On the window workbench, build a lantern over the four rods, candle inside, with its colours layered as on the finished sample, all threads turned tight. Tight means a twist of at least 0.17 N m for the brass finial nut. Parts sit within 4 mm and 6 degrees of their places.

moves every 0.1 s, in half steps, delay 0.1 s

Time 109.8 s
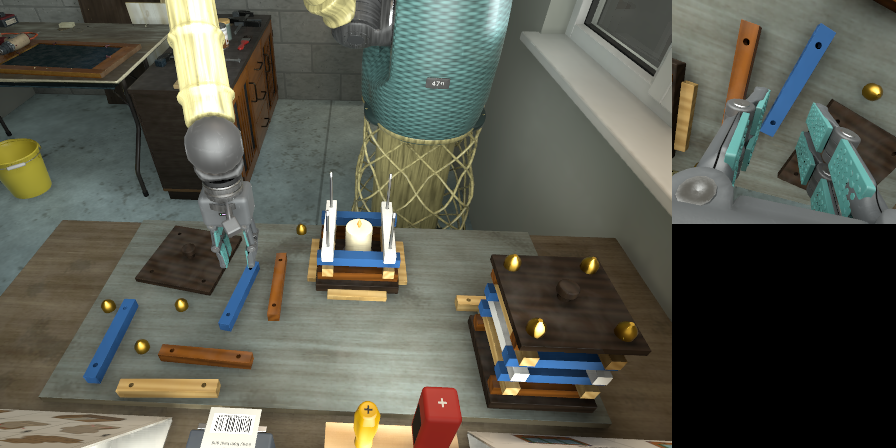C542 R455639386500600500400500502038e439502475

R500554500499522502500
R502534501500512500500
R502514501500504500500
R502500501
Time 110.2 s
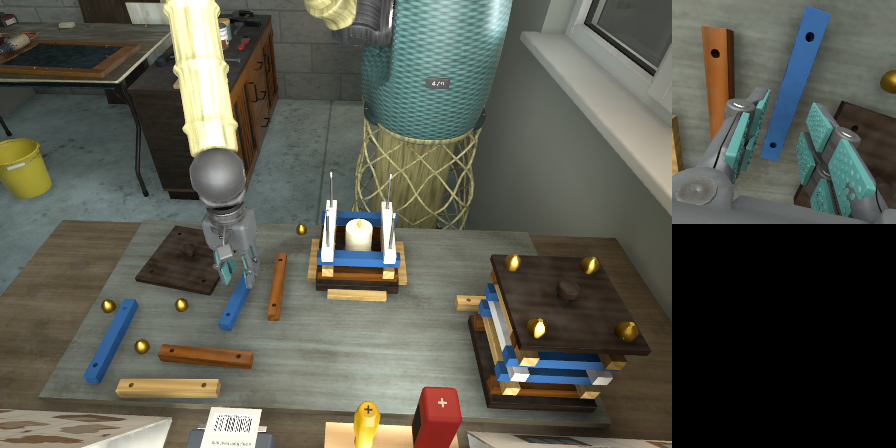C542 R454651386500600500402500520038e442507468

hold
hold
hold
R500518500
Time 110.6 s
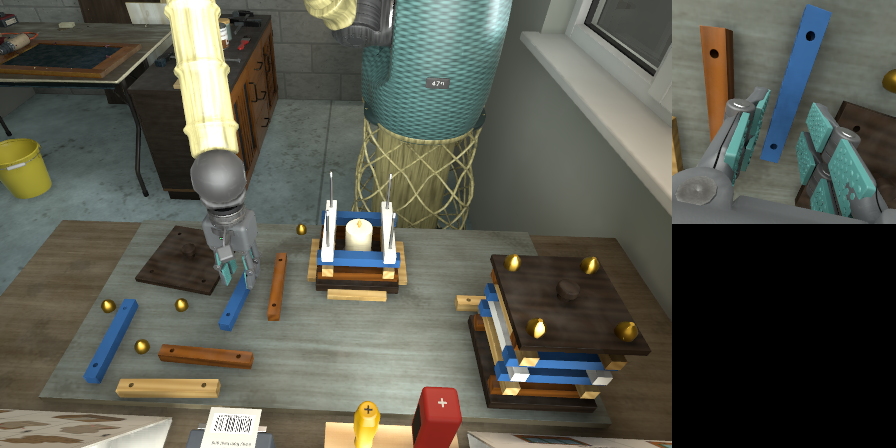C542 R454651386500600500402500520038e442507468

R500536500
R500542500
R500532500
R502516501
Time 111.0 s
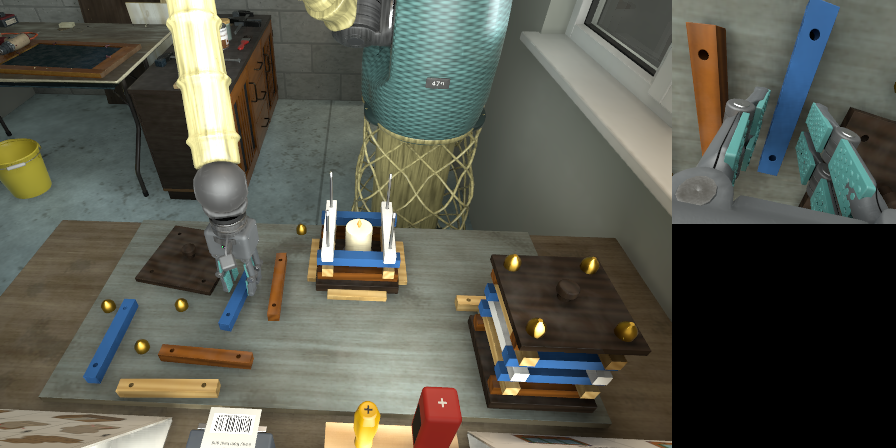C542 R454657386500600500402500520038e442510465

R502504501498502499500
hold
R500498500500500500462
hold
